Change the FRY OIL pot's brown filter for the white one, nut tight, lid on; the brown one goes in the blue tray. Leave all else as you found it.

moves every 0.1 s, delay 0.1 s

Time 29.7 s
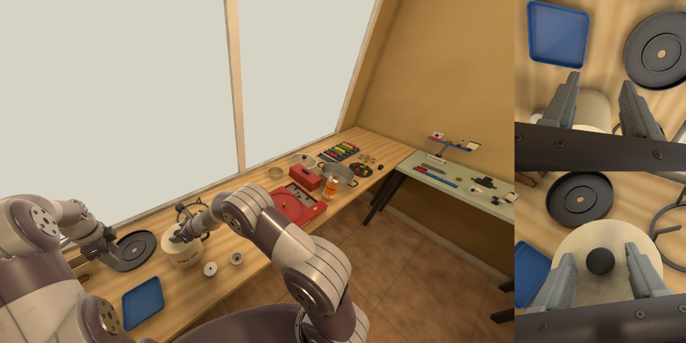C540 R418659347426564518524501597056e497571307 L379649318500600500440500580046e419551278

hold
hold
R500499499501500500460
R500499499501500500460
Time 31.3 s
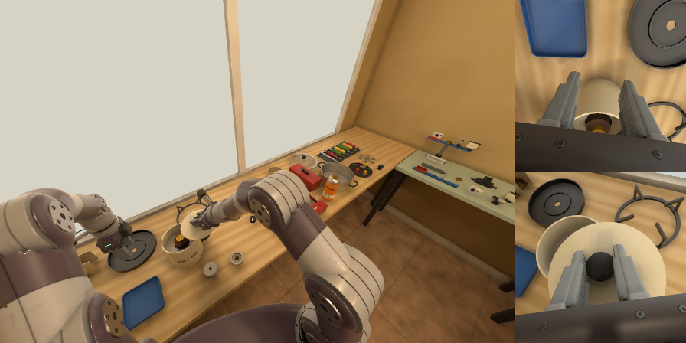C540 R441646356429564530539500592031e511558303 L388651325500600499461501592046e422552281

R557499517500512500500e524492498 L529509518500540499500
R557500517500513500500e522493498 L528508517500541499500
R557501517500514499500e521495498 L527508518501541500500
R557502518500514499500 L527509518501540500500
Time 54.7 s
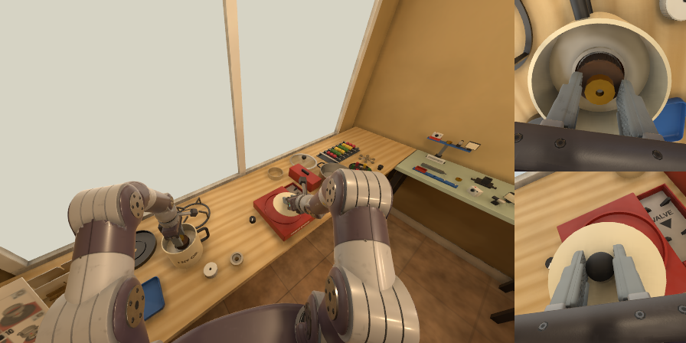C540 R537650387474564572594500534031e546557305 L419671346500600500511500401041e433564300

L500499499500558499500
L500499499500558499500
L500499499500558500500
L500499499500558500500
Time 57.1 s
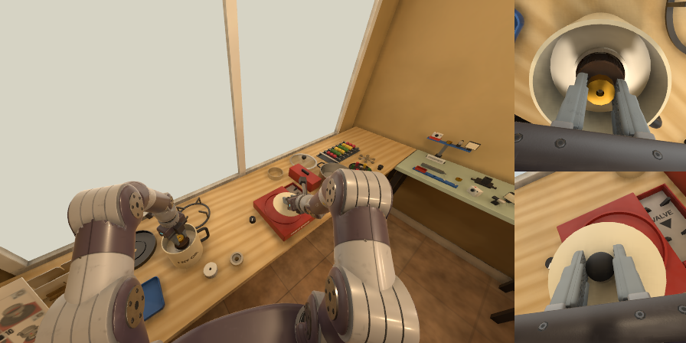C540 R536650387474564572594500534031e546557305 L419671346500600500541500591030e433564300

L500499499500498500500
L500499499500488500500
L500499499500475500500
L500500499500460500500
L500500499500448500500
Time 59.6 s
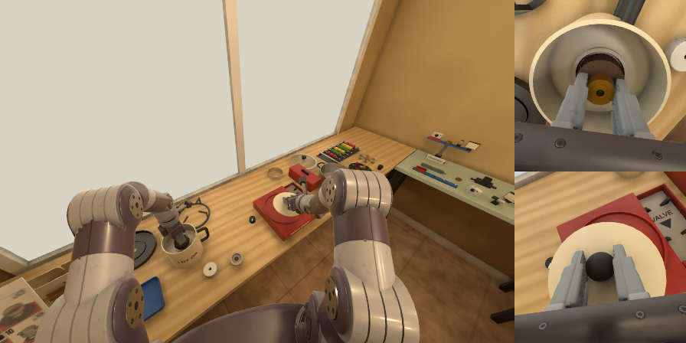C540 R536650387474564572594500534031e546557305 L418671347500600500580500440030e433564300

L500501499500454500500
L500501499500467500500
L500501499500482500500
hold
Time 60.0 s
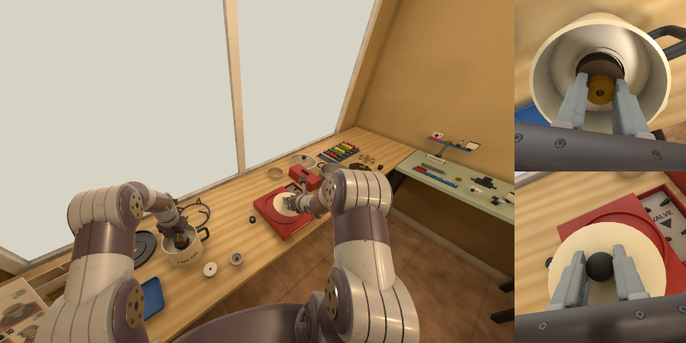C540 R536650387474564572594500534031e546557305 L419671347500600500600500504030e433564300

hold
L500501499500500500511
hold
hold
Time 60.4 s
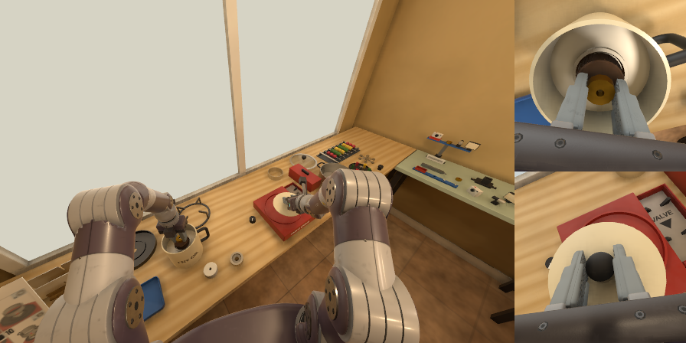C540 R536650387474564572594500534031e546557305 L419671347500600500599500510041e433564300

hold
L500498498500503500500
L500499498500512500500
L500499499500524500500
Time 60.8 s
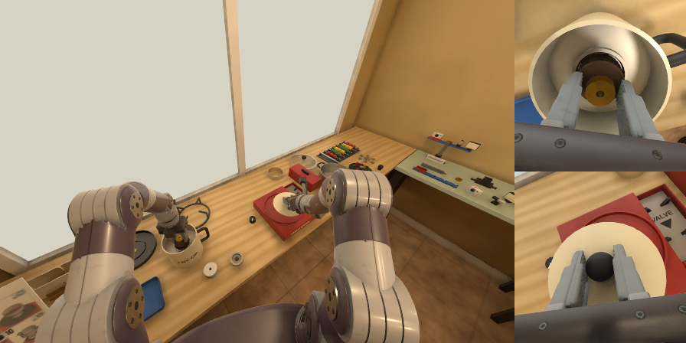C540 R537650387474564572594500534031e546557305 L419671346500600500600500508041e433564300

L500499499500540500500
L500499499500551500500
L500499499500556500500
L500499499500557499500
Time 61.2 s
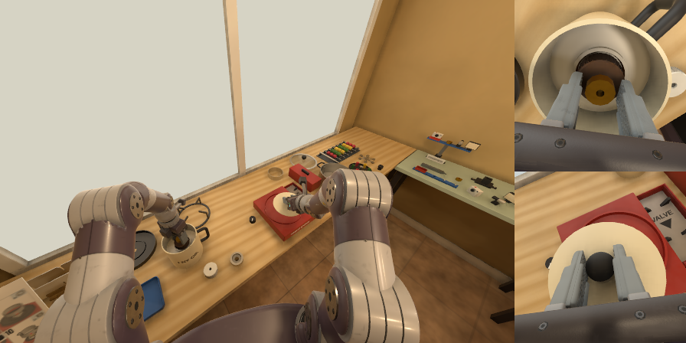C540 R537650387474564572594500534031e546557305 L419671346500600500589500455041e433564300

L499499499500557499500
L499499499500557499500
L500499499501557500500
L500499499501557500500
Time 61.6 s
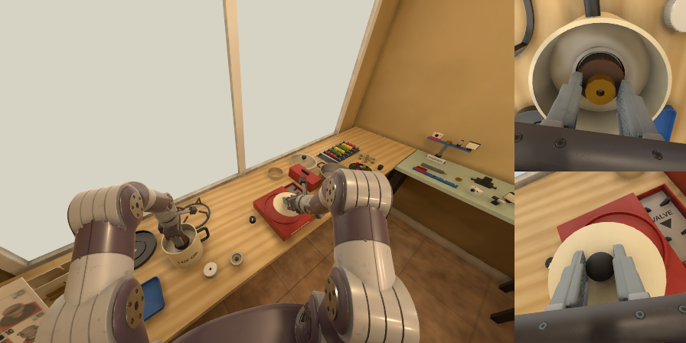C540 R537650387474564572594500534031e546557305 L419671346500600499524499403041e433564300

L500499499500557500500
L500500499499557500500
L500500499500557499500
L500499499500556499500
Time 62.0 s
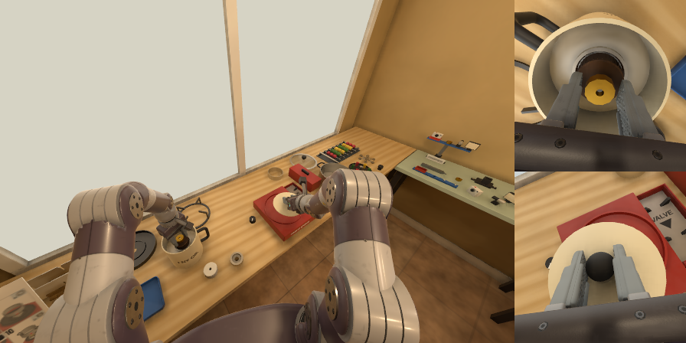C540 R536650387474564572594500534031e546557305 L419671346500600500443500418041e433564300

L500499499500556500500
L500499499500557500500
L500499499500557500500
L500499499500557500500
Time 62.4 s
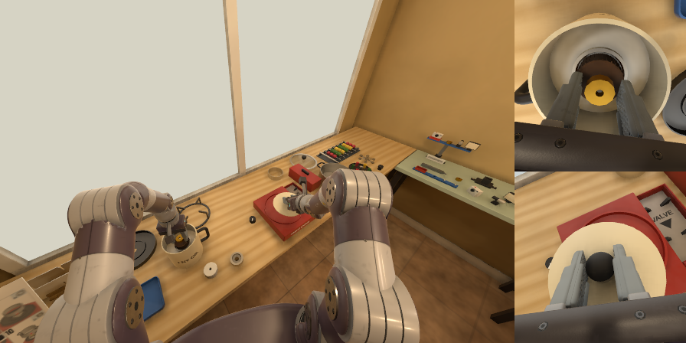C540 R537650387474564572594500534031e546557305 L419671346500600500401500489041e433564300

L500499499500557500500
L500499499500557499500
L500499499500557499500
L500499499500555500500
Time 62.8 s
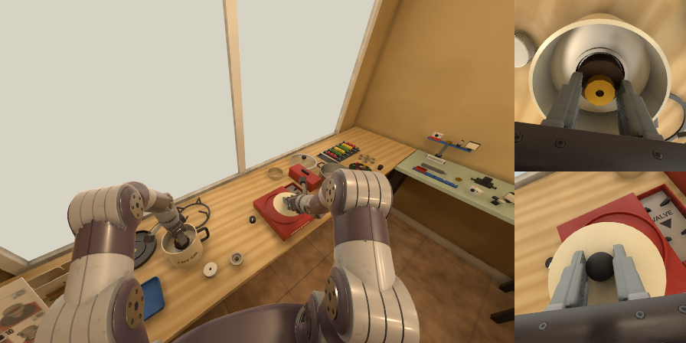C540 R537650387474564572594500534031e546557305 L419671346500600500420500560041e433564300

L500499499501545500500
L500499499501532500500
L500499499500517500500
L500499499500506500500
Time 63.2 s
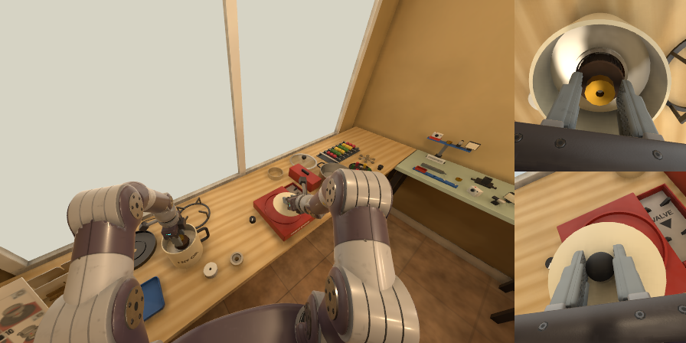C540 R536650387474564572594500534031e546557305 L419671346500600500485500599041e433564300

hold
hold
L500499499500500500460
hold
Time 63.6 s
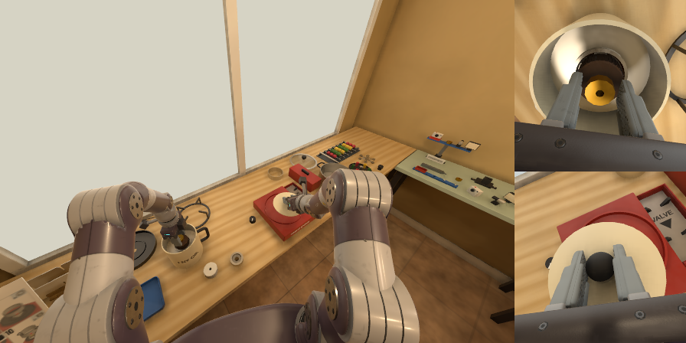C540 R537650387474564572594500534031e546557305 L419671346500600500491500600041e433564300

hold
hold
L500499499500497500500
L500499499500488500500
L500500499500476500500
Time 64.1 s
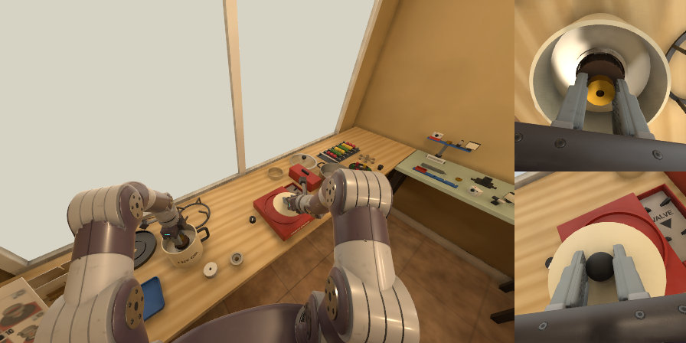C540 R537650387474564572594500534031e546557305 L419671346500600500489500599030e433564300

L500500499500461500500
L500500499500449500500
L500500499500444500500
L500500499500443500500
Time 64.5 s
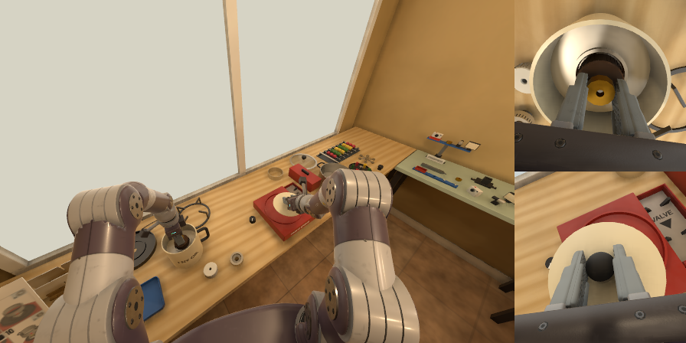C540 R536650387474564572594500534031e546557305 L418671346500600500439500579030e433564300

L500500499500443501500
L500500499500443501500
L500500499500443500500
L500500499500443500500
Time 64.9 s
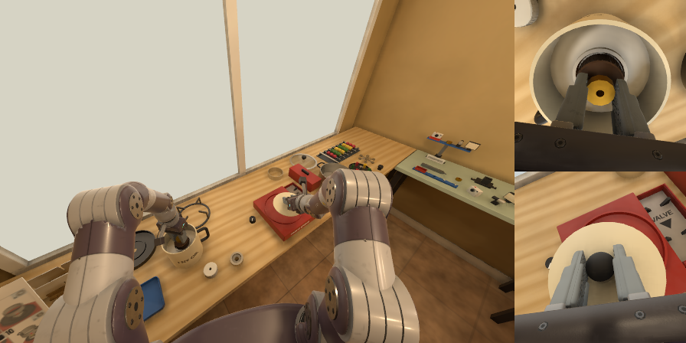C540 R536650387474564572594500534031e546557305 L419671346500600500400500506030e433564300

L500500499500443500500
L499500499500443500500
L499500499499443500500
L499500499499443501500
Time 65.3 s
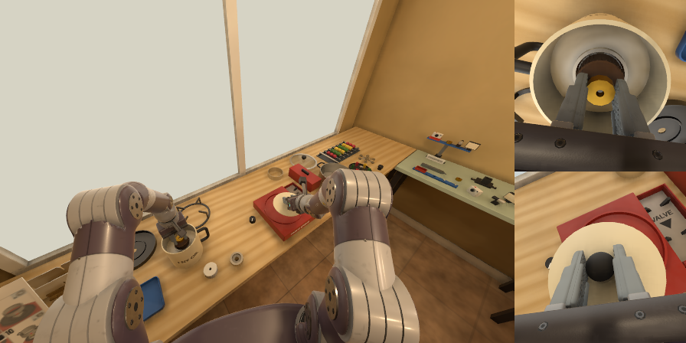C540 R536650387474564572594500534031e546557305 L419671346500600500430500429030e433564300

L499501499500443501500
L499501499500443501500
L499501499500443501500
L499501499500443501500
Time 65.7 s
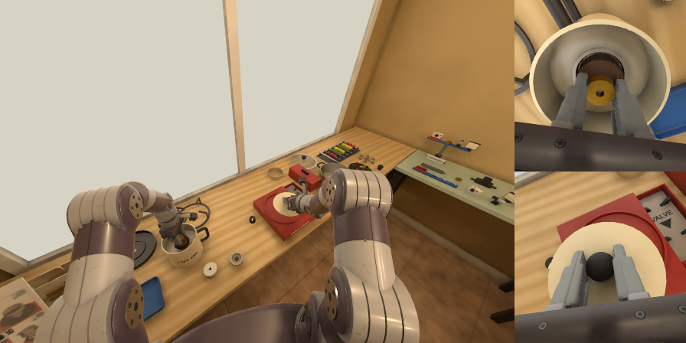C540 R536650387474564572594500534031e546557305 L419671346500600500508500400030e433564300

L499501499499443500500
L499501498500443500500
L499501498500443501500
L499501498499445500500
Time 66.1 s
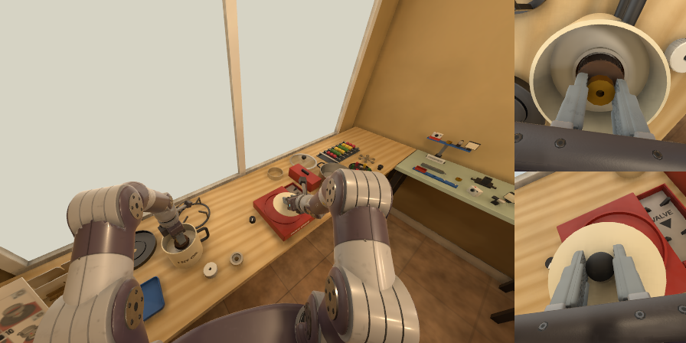C540 R536650387474564572594500534031e546557305 L419671347500600501581500441030e433564300

L500501499499455500500
L500500499500467501500
L500497498500482501500
L499493498
